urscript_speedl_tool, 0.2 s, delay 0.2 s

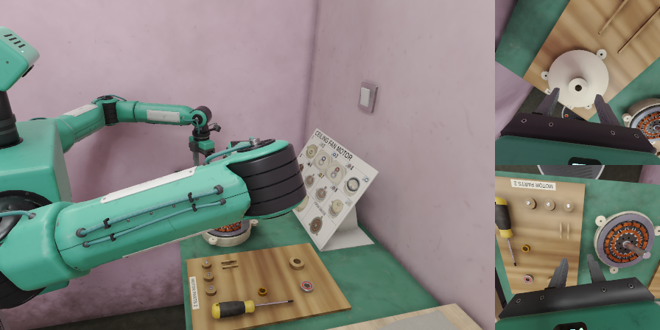R -6 522 772, -1 100 1, -46 -1 89, 38. L -170 538 1172, -1 100 -1, 68 0 -74, 70. Base. Camera 651, 1 41 91, 100 -2 0

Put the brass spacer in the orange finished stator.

speedl(in_tool([0.021, -0.233, 0.037, 0.00, 0.00, 0.00]), a=5) # right
rq_move(168) # right
speedl(in_tool([0.000, 0.000, 0.000, 0.00, 0.00, 0.00]), a=5) # left
rq_move(93) # left
set_base([0.000, 0.000, 0.00])
